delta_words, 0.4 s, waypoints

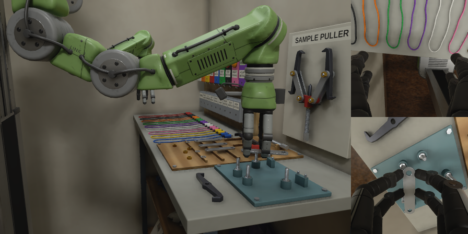R 175 179 569, 0 100 2, 21 -1 98, 15, tips 19 -15 146, 18 15 146, -18 15 146, -18 -16 146. L -137 140 1200, 0 100 0, 31 0 -95, 126, tips 18 74 147, 18 -74 147, -18 -74 147, -18 74 147. Base. Camera 259, 0 18 98, 100 1 0

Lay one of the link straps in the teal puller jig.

R right 5 down 20 near 15 cw 2 close 14t500509497i500487495m500486495r500512495 L right 0 B500500500
